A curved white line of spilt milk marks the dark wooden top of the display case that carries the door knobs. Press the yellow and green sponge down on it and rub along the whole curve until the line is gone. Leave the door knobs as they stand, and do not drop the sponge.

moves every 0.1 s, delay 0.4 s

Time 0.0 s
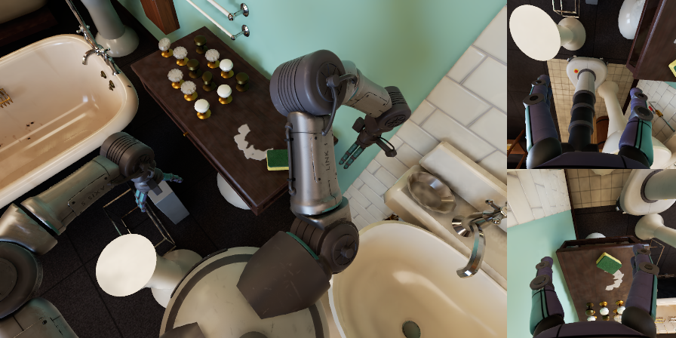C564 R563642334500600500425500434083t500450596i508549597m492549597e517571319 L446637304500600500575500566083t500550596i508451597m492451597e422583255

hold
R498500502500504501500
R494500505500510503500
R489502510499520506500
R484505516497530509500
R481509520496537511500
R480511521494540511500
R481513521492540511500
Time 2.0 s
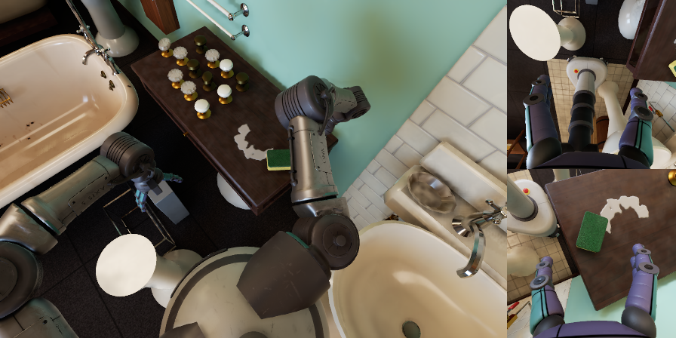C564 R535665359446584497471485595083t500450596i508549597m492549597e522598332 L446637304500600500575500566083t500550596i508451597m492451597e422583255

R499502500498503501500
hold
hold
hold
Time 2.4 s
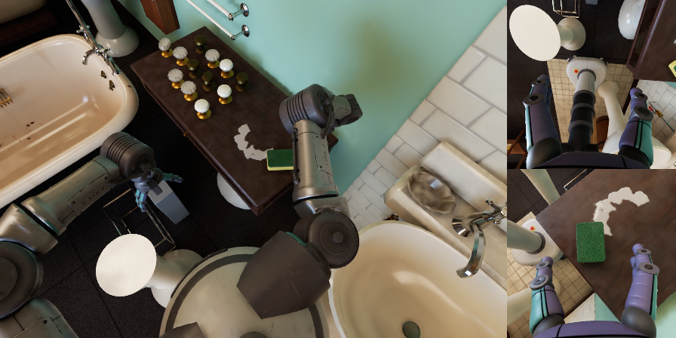C564 R532670360440580497493499600083t500450596i508549597m492549597e524602333 L446637304500600500575500566083t500550596i508451597m492451597e422583255

R500502499 L500502499
R500509499e502507500 L500509499e500509500
R500517500e502516500 L500517500e500518500
R500521500e501521500 L500521500e500522500
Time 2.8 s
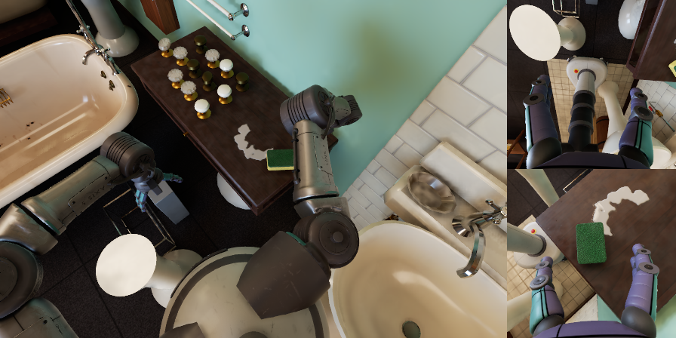C564 R532670360440580497494500600083t500450596i508549597m492549597e524603333 L446637304500600500575500566083t500550596i508451597m492451597e422583255

R500519500e499519500 L500519500e500520500
R500512500e499513500 L500513500e500514500
Le500507500
hold
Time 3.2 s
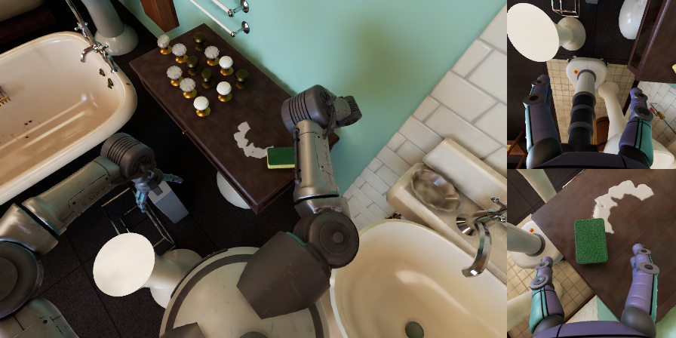C564 R534673361440580497495500600083t500450596i508549597m492549597e527604334 L447640305500600500576500565083t500550596i508451597m492451597e423585256

hold
R498506499
R496513498
R493518498
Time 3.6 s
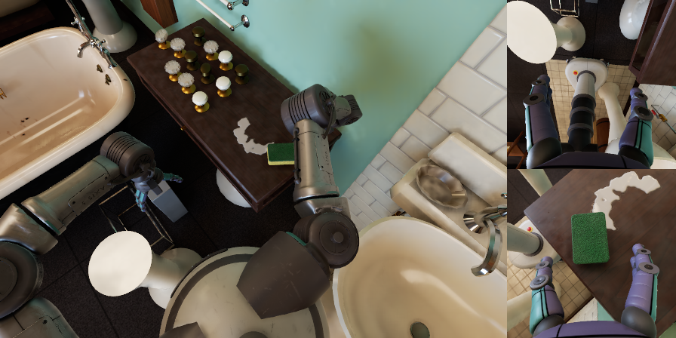C564 R533670357440580497495500600083t500450596i508549597m492549597e525602330 L446637302500600500576500565083t500550596i508451597m492451597e422583253

R489522498
R487523498
R486522499
R486520499
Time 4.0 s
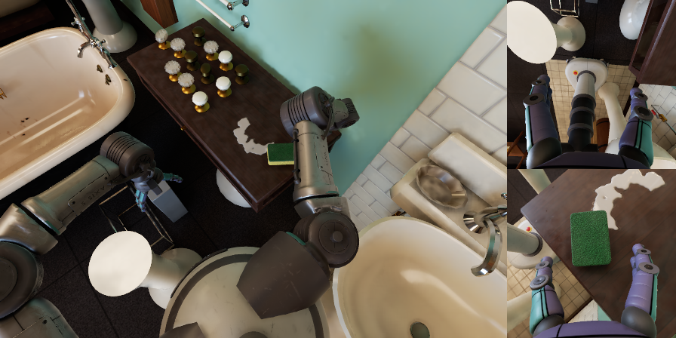C564 R532674357440580497495500600083t500450596i508549597m492549597e525604330 L446637302500600500576500565083t500550596i508451597m492451597e422583253

R488517499
R491512499
R494507499500499500500
R498503500
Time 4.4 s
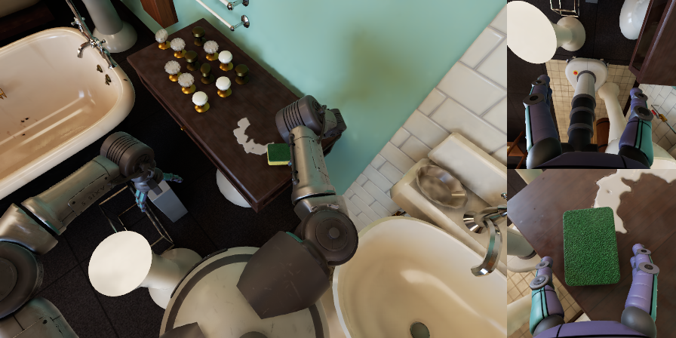C564 R526685356440580497495500600083t500450596i508549597m492549597e523611330 L446637302500600500576500565083t500550596i508451597m492451597e422583253

R500501500
hold
hold
Rt500502500i500498500m500498500
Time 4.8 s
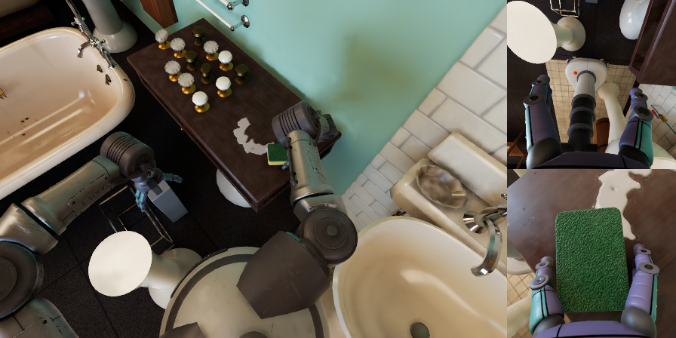C564 R523688356440580497494500600083t500450596i508549597m492549597e522614330 L446637302500600500576500565083t500550596i508451597m492451597e422583253

Rt500505500i500495500m500495500
Rt500508500i500492500m500492500
Rt500510500i500490500m500490500
Rt500510500i500489500m500489500
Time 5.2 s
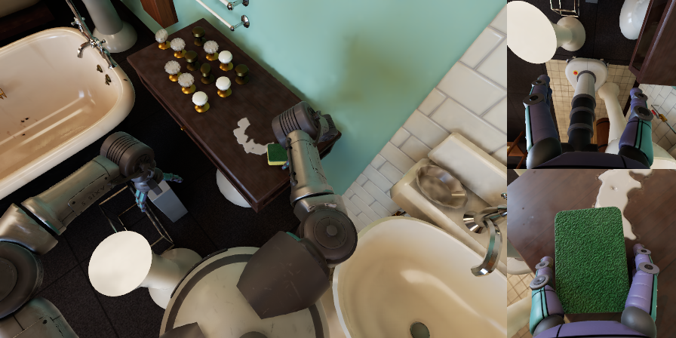C564 R523689356440580497494500600083t500450596i508549597m492549597e522614330 L446637302500600500576500565083t500550596i508451597m492451597e422583253

Rt500509500i500489500m500489500
Rt500507500i500489500m500489500
Rt500506500i500489500m500489500
Rt500507500i500489500m500489500
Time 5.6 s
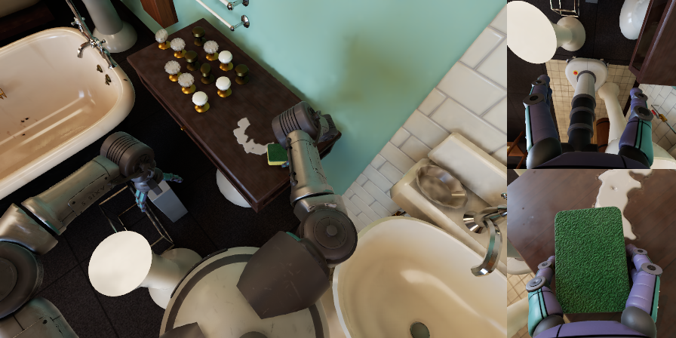C564 R523689356440580497494500600069t500459596i508540597m492540597e522614330 L446637302500600500576500565083t500550596i508451597m492451597e422583253

Rt500509500i500489500m500489500
Rt500497500i500489500m500489500
Rt500504500i500497499m500497499
Rt500512499i500493498m500493498
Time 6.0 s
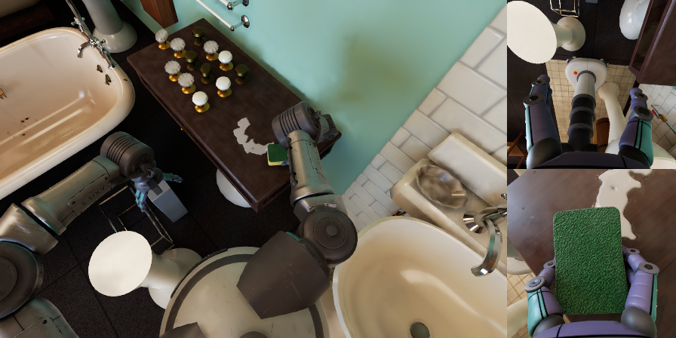C564 R523689356440580497494500600054t500464596i508529597m492530597e522614330 L446637302500600500576500565083t500550596i508451597m492451597e422583253

Rt500522498i500489497m500489497
R499499500500501500500
R499496500500503499500t500516498i500488498m500488498
R499493501500506498500t500515498i500487498m500487498
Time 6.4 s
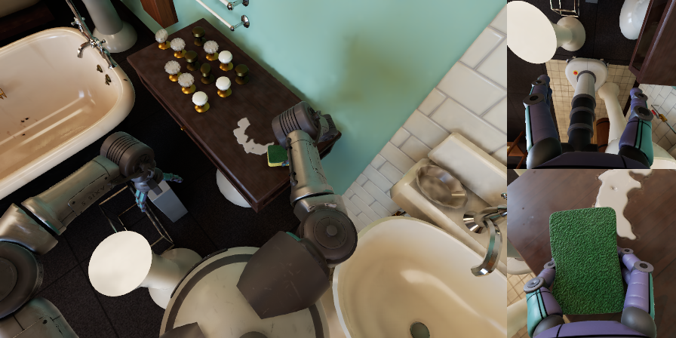C564 R523688356440580497494500600052t500463596i508526597m492526597e522614330 L446637302500600500576500565083t500550596i508451597m492451597e422583253

R498491503499514497500i500487498m500487498
R496491504499521496500t500514497i500487497
R495492506499525497500t500514497i500487498m500488498
R494494507500526498500i500487497m500488497
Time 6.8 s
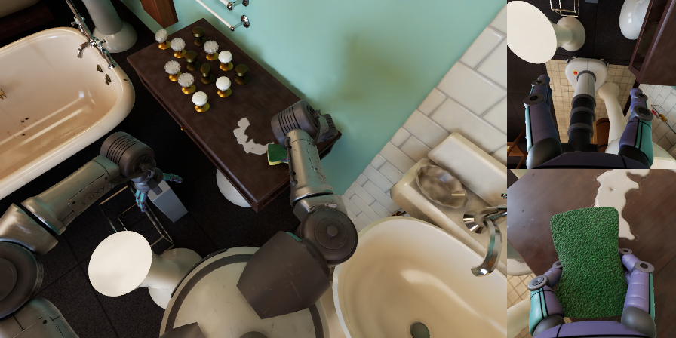C564 R523687356441581500499500600036t500475596i508522596m492522596e521612330 L446637302500600500576500565083t500550596i508451597m492451597e422583253

R493496507500527498500t500514497
R493497508501527499500i500488497m500488497
R493498509501527501500i500488497
R493499508502526502500t500514496
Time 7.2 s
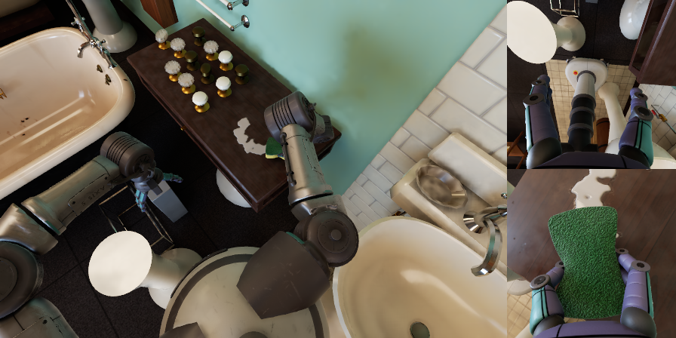C564 R521684359448583518534500594029t500477595i508518596m492518596e516605329 L446637302500600500576500565083t500550596i508451597m492451597e422583253

R494501508503525502500i500488497m500489497
R494502507503522503500
R495503506502515503500t500512497i500489497m500490497
R496504505501507501500t500511497i500490497
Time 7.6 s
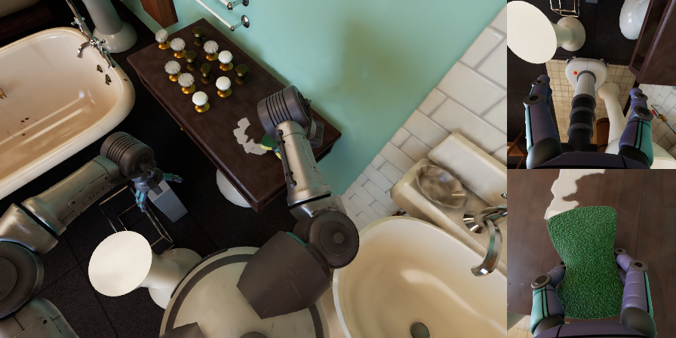C564 R518683363459583539568500573027t500478596i508517596m492516596e513600328 L446637302500600500576500565083t500550596i508451597m492451597e422583253

R498503503500503500500t500510498i500491498m500492498
Rt500509498
Ri500492498
Rm500492498
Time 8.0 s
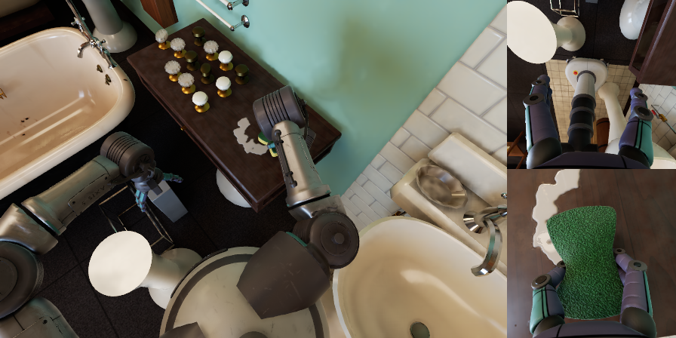C564 R516685366467580550584500555026t500479595i508516597m492516596e511601328 L446637302500600500576500565083t500550596i508451597m492451597e422583253

Ri500491497
R500500500t500512497i500490497m500491497e515494503
Rt500513497i500489497m500490497e533491506
Rm500489497e541491505
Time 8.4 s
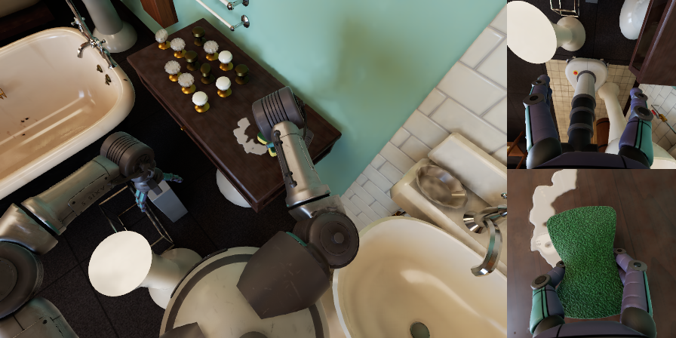C564 R516685366467580550584500554028t500478596i508517597m492517597e511601328 L446637302500600500576500565083t500550596i508451597m492451597e422583253

Re539494502
Rm500490497e537498500
Rt500512497e535501498
Rt500511498i500490498m500491498e531504497
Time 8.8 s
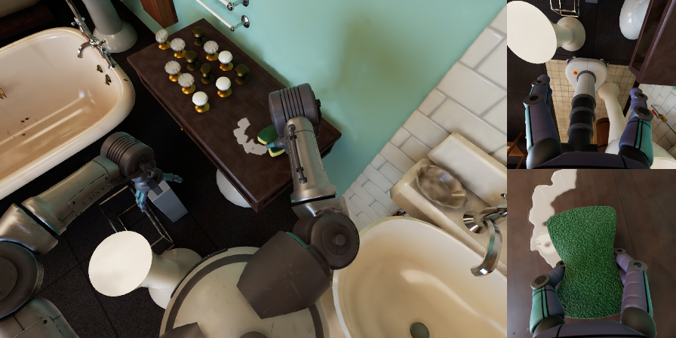C564 R516685366468580550584500554028t500478596i508517597m492517597e522598329 L446638302500600500576500565083t500550596i508451597m492451597e422583253

Rt500510498i500491498m500492498e528505496
R500500500e523506496
R501505499t500510498i500491497m500492498e514509498
R503511499t500509498
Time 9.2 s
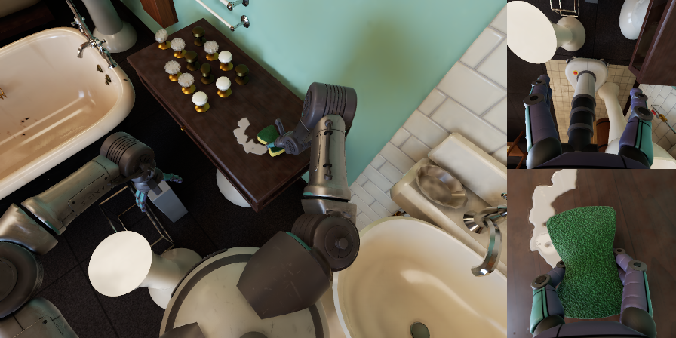C564 R516685366468580550584500554027t500478596i508517597m492516597e537598329 L446637302500600500576500565083t500550596i508451597m492451597e422584253

R503512499
R501510499t500510498
R495505497t500513497i500489497m500490497
R489503494t500515496i500488496m500489497
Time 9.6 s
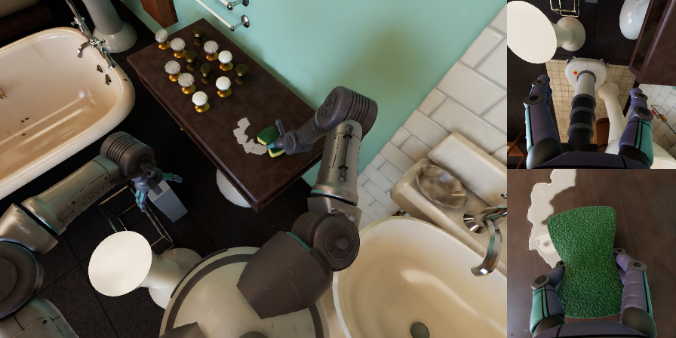C564 R516687366467580550584500554029t500477596i508517597m492517597e544602328 L446637302500600500576500565083t500550596i508451597m492451597e422583253

R481503493t500516496i500487496m500486496
R474503492
R469503496
R468503501t500512497m500487497
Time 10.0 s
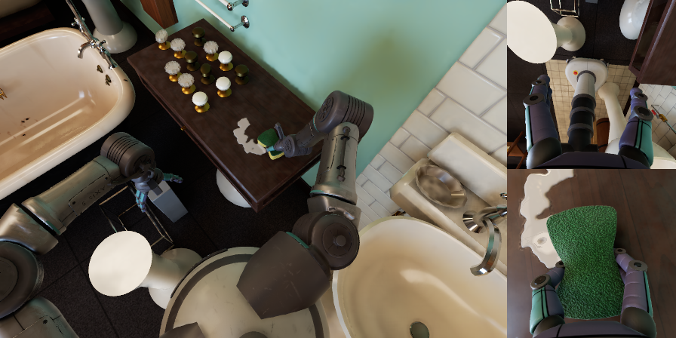C564 R514690365468580551584500554029t500478595i508517597m492519597e541603329 L446638302500600500576500565083t500550596i508451597m492451597e422583254

R470503508t500510497i500489497m500489498
R472502514t500509498
R475502520t500508498i500490497m500491499
R477502523
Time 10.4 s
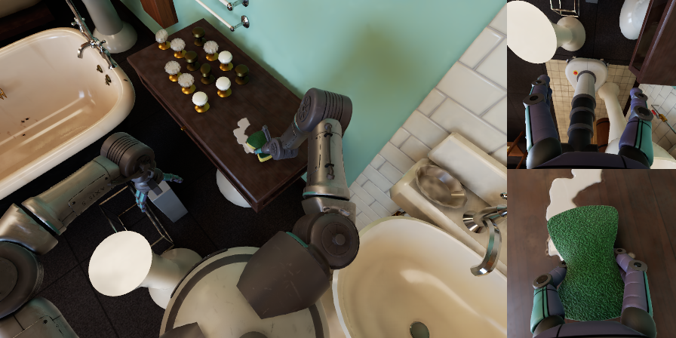C564 R503690364468580551584499554025t500481595i508517597m492517596e530603330 L446638302500600500576500565083t500550596i508451597m492451597e422583253

R480502525
R484502527t500511497i500489497m500491499
R491502530t500513497m500491499
R498502531i500488497
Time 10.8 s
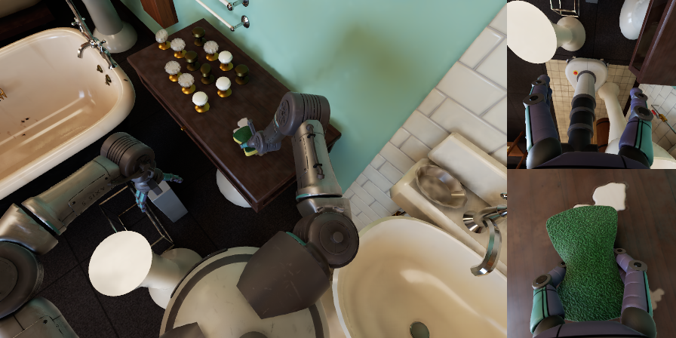C564 R492690372468580550584500554026t500479595i508517597m492516595e521606330 L446638302500600500576500565083t500550596i508451597m492451597e422583253

R506502530i500489497
R510502529501500500500t500512497i500490497m500494499
R509502525t500511498i500492498m500495500
R508502517t500509498i500493498m500497500
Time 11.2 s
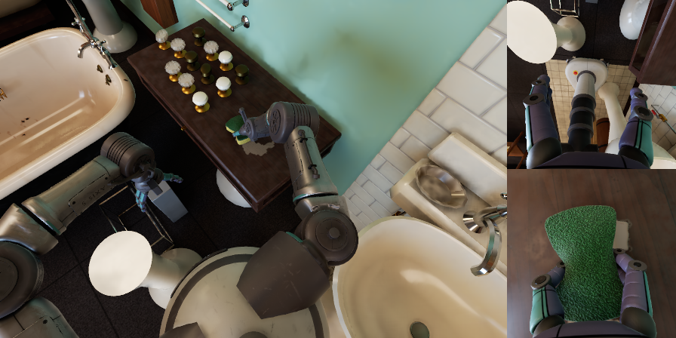C564 R488690382467580550584500554025t500478595i508516597m492513595e519611330 L446638302500600500576500565083t500550596i508451597m492451597e422583253

R506502508t500508499i500494499
hold
Rt500513497i500491497m500495499
Rt500517496i500489496m500493498
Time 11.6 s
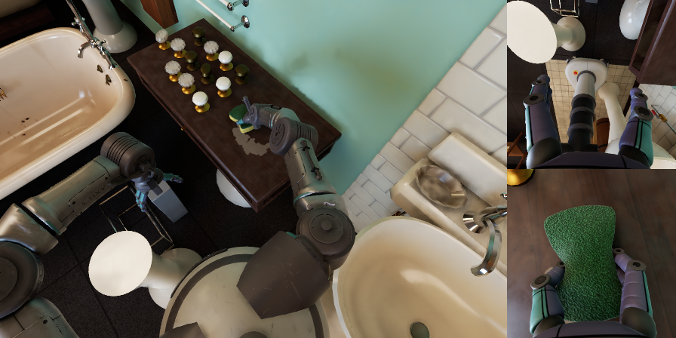C564 R492690394467580551584500554026t500477596i508515597m492512595e520626327 L446638302500600500576500565083t500550596i508451597m492451597e422583253

R500501499t500518495i500488496
R501496498
R504489496499499500500t500516496
R511483488498491498500t500511498i500492498m500494498
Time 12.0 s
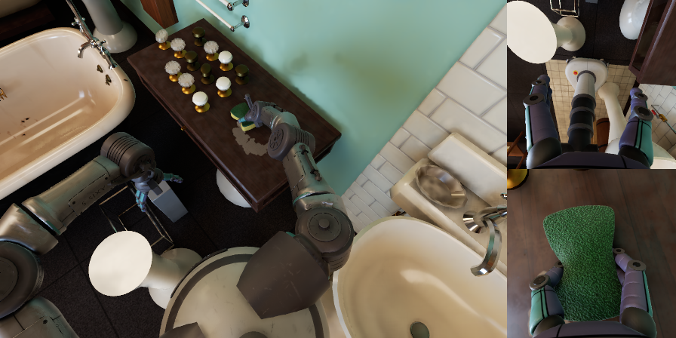C564 R492690395467580551584500554027t500476596i508515597m492512595e520627327 L446638302500600500576500565083t500550596i508451597m492451597e422583253

R517481478498482497500t500505499i500496499m500497499
R522484472497476497500t500504500m500498500
R524489470497474498500i500495499
R525493469498473499500t500508499i500493499m500493499
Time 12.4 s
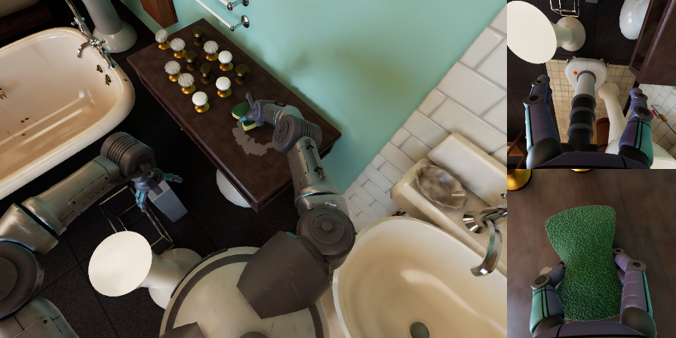C564 R495686392466581548581500559025t500478595i508515597m492515596e526618329 L446638302500600500576500565083t500550596i508451597m492451597e422583253

R525496468499472500500t500510498i500492498m500492498e543501485
R526499468500472501500e537505485
R526502469500473501500e530506485
R525505470500473503500i500491498
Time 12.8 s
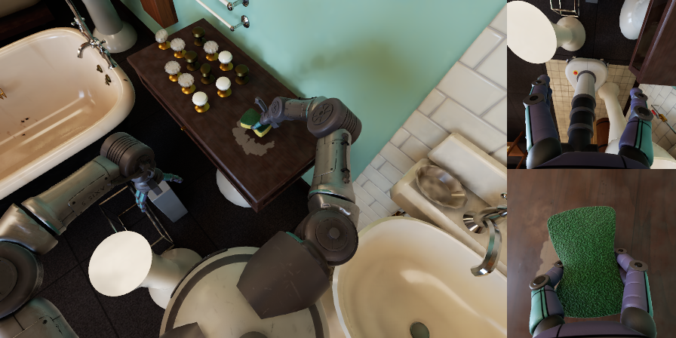C564 R505681379454584529554500584033t500474596i508519597m492519598e545610328 L446638302500600500576500565083t500550596i508451597m492451597e422583253

R524508471501474504500
R520511475501481504500
R516513481501488502500
R510513488500494501500
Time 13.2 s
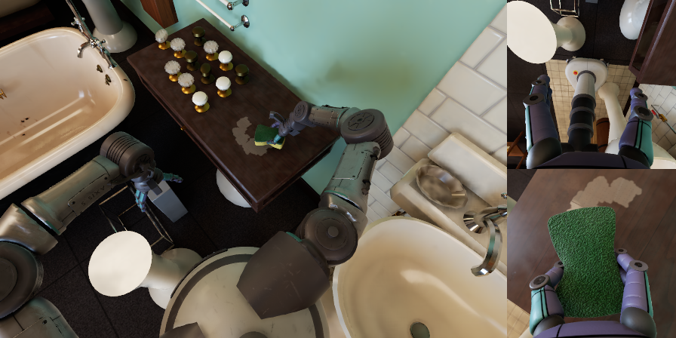C564 R515682365444582508515501599032t500475596i508519597m492519597e558613321 L446637302500600500576500565083t500550596i508451597m492451597e422583253

R505511494
R502506498
R500502500
hold
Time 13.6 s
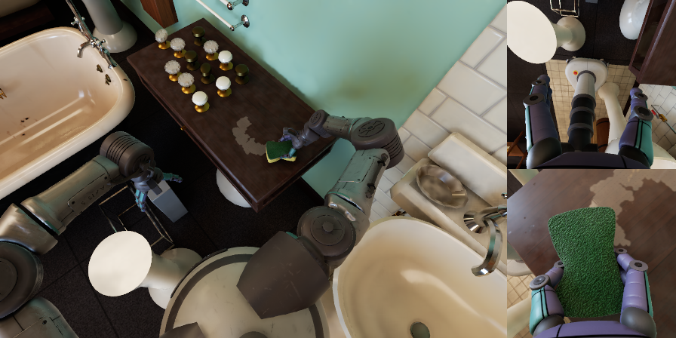C564 R522686356440580497495500600032t500475596i508519597m492519597e562614319 L446637302500600500576500565083t500550596i508451597m492451597e422583253

hold
hold
Rt500503502i500499501m500499501
Rt500488503i500516502m500516502
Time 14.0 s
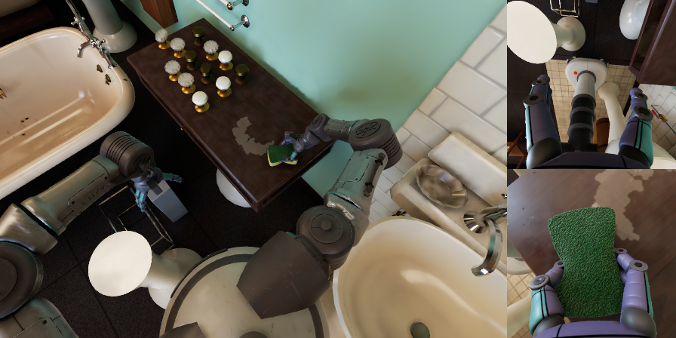C564 R523688356440580497495500600032t500475596i508519597m492519597e561615319 L446637302500600500576500565083t500550596i508451597m492451597e422583253

Rt500480501i500528500m500528500
Rt500480499i500526498m500525498
Rt500483496i500520495m500521495
Rt500492497i500508497m500509497
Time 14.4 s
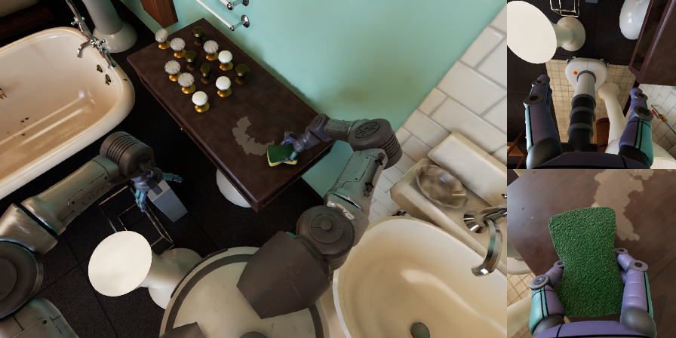C564 R523688356440580497495500600043t500470598i508524599m492524599e561615319 L446637302500600500576500565083t500550596i508451597m492451597e422583253

Rt500498499m500503499
Rm500499500
R503495500i500499501
R508489500
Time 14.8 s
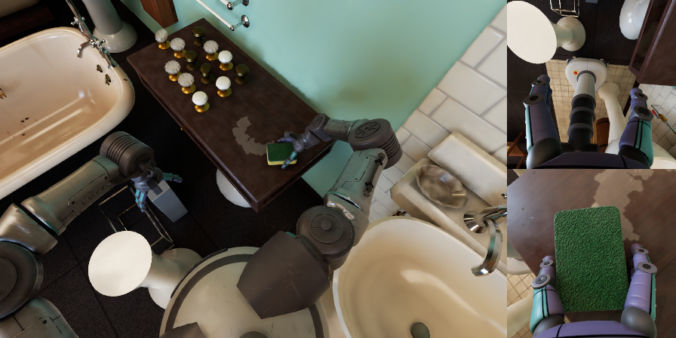C564 R523688356440580497495500600083t500449596i508550596m492550596e561615319 L446637302500600500576500565083t500550596i508451597m492451597e422583253

R515481500
R520473499
R522468498
R523467497
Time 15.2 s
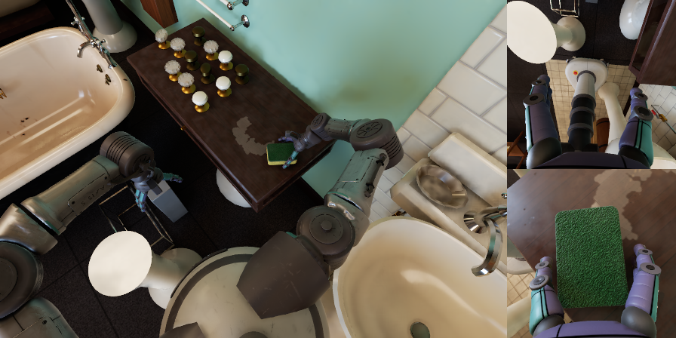C564 R524686356440580497495500600083t500450596i508550597m492549596e563614318 L446637302500600500576500565083t500550596i508451597m492451597e422583253

R523467495
R521468493
R516475494
R510484496
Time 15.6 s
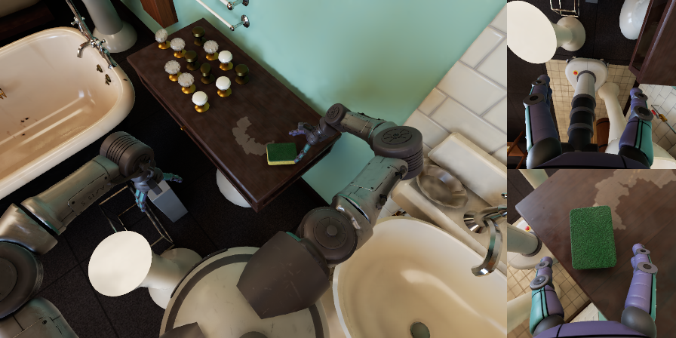C564 R534673355440580497495500600083t500450596i508549597m492549596e572611310 L446637302500600500576500565083t500550596i508451597m492451597e422583253

R505492498
hold
hold
hold
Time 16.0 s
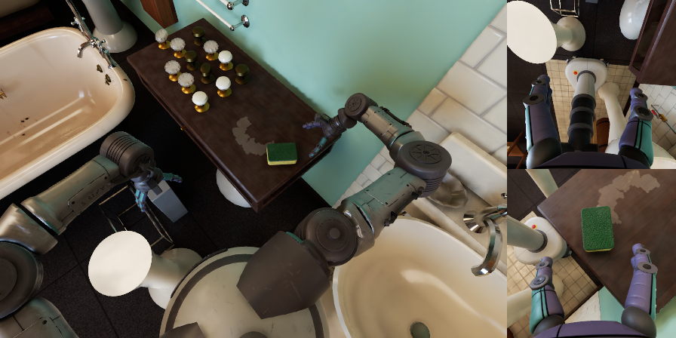C564 R540663353440580497495500600083t500450596i508549597m492549596e577611304 L446637302500600500576500565083t500550596i508451597m492451597e422583253

hold
hold
hold
hold
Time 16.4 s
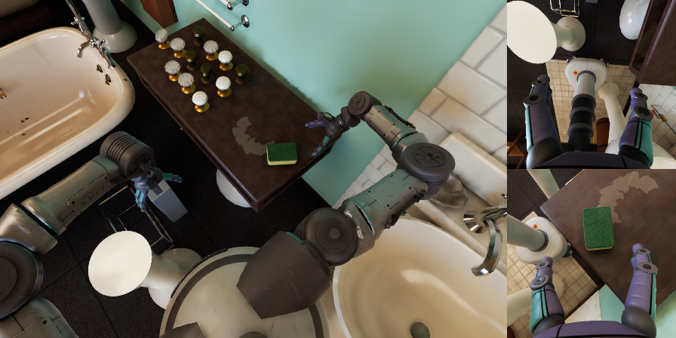C564 R541662353440580497495500600083t500450596i508549597m492549596e578611302 L446637302500600500576500565083t500550596i508451597m492451597e422583253

hold
hold
hold
hold
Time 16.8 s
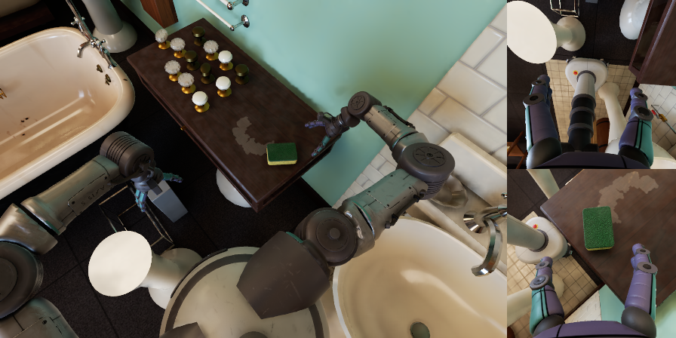C564 R541662353440580497495500600083t500450596i508549597m492549596e578611302 L446637302500600500576500565083t500550596i508451597m492451597e422583253

hold
hold
hold
hold
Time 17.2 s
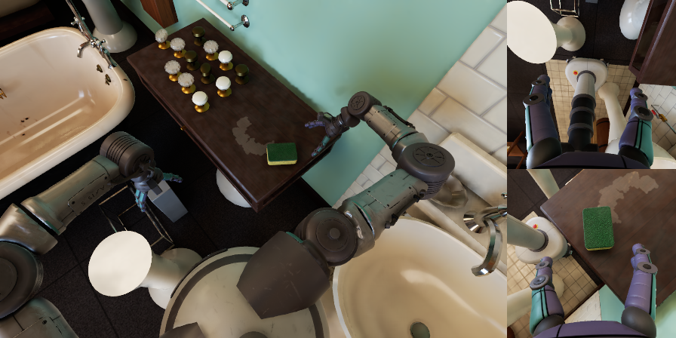C564 R541662353440580497495500600083t500450596i508549597m492549596e578611302 L446637302500600500576500565083t500550596i508451597m492451597e422583253

hold
hold
hold
hold
